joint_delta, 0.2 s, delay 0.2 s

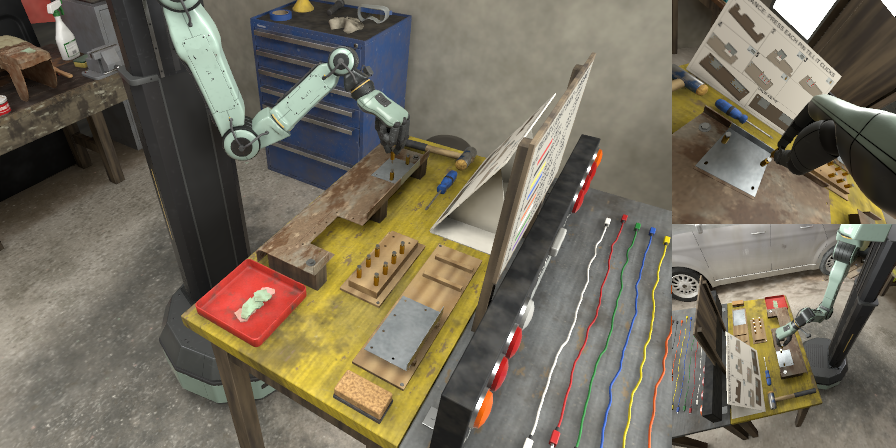R joints -61 6 125 -27 -96 30, 384 387 958, 9 3 -100, 94 34 9, 0, tips 20 46 148, 22 68 149, 8 54 76, -14 52 67. Torso joints 665. Base. Camera 1221 -414 1628, -63 46 -63, 60 80 -1

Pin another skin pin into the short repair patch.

R379536439439475596500t502517494i503482493m500499500r500500500 B500500500
